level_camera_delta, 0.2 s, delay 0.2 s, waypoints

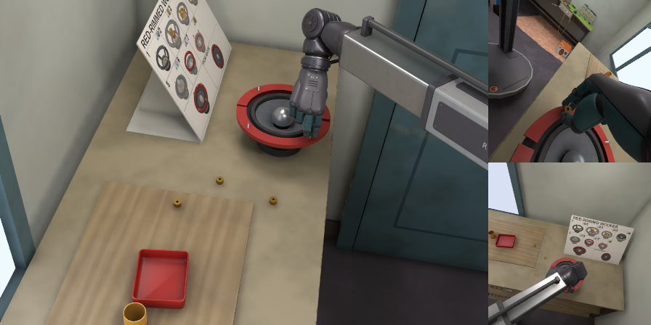R 214 937 1086, 1 100 0, -18 0 -98, 9, tips 15 34 121, 24 58 122, 6 60 122, -8 29 64, -17 31 56. Base. Camera 1059, 5 70 72, 100 -7 0

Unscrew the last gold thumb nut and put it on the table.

R464477503501541500491t501507498i499496499m500498499r500500500l501500500 B500500500
